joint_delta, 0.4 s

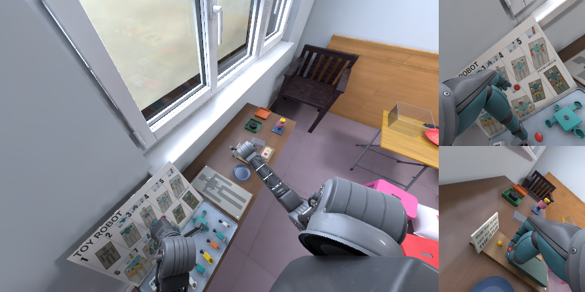R joints -13 13 25 106 -16 -83 65, 345 -564 45, 0 1 -100, 8 -100 -1, 2, tips 15 35 124, 16 59 125, 7 44 65, -10 42 58. L joints 15 10 -55 122 -13 -100 53, 389 -17 179, 0 0 -100, -100 0 0, 96, tips 15 12 123, 21 -106 124, 4 -106 125, -13 -107 122. Torso joints 357. Base. Camera 202 -61 813, 34 -49 -80, -82 -57 0

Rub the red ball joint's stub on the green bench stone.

R521501501474485485529498t501504499i501496499m500500502r500500501 L500500500500501500500500
